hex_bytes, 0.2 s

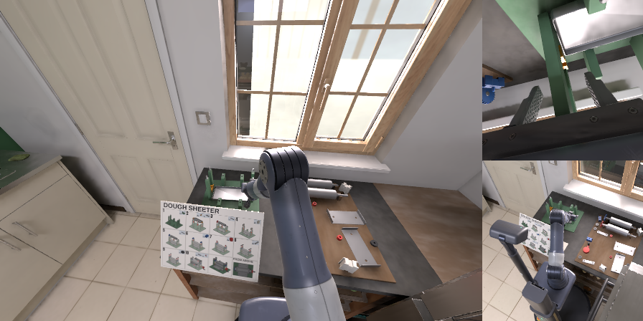R 64 678 631, 6 67 74, -100 1 7, 67. Base. Camera 798, 0 61 79, 100 0 0

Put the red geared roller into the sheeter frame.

6D17FF6E9800800800637800800800
